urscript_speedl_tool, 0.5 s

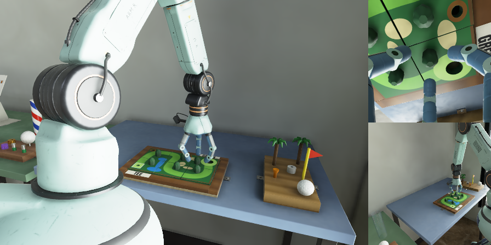R 59 357 785, 4 100 1, 92 -4 40, 51, tips 0 -34 146, 29 17 146, -29 17 147. Base. Camera 410, 1 29 96, 100 -4 0

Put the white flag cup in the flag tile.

speedl(in_tool([-0.073, 0.122, -0.123, 0.03, 0.03, 0.00]), a=5)
rq_move(160)
set_thumb([0.000, 0.000, 0.000])
set_index([0.000, 0.000, 0.000])
set_middle([0.000, 0.000, 0.000])
set_base([0.000, 0.000, 0.000])
